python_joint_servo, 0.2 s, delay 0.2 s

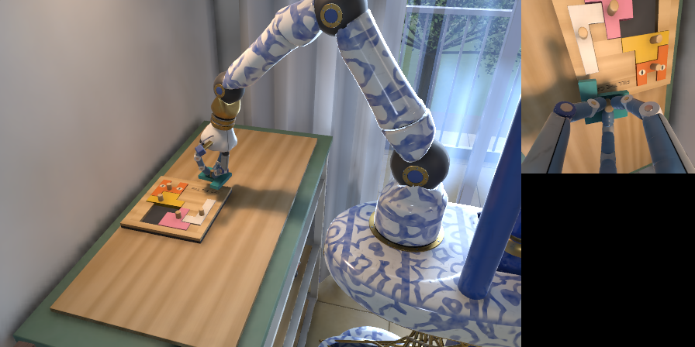R joints 10 27 -5 107 11 32 20, 554 -101 93, 25 0 -97, 73 -66 18, 9, tips 0 -12 144, 12 7 145, -10 6 145. Torso joints 524. Base. Camera 162 789 729, 23 -80 -56, -96 -27 -2
arm.servo_j([0.167, 0.477, -0.080, 1.867, 0.184, 0.564, 0.343])
arm.gripper.move(0.009)
arm.move_thumb(0.000, -0.012, 0.144)
arm.move_index(0.012, 0.007, 0.145)
arm.move_middle(-0.010, 0.006, 0.145)
torso.move(0.524)
base.move(0.000, 0.000, 0.000)

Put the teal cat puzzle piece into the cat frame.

arm.servo_j([0.276, 0.575, 0.109, 1.694, 0.156, 0.712, -0.081])
arm.gripper.move(0.000)
arm.move_thumb(0.000, -0.002, 0.140)
arm.move_index(-0.002, -0.001, 0.137)
arm.move_middle(0.003, 0.000, 0.137)
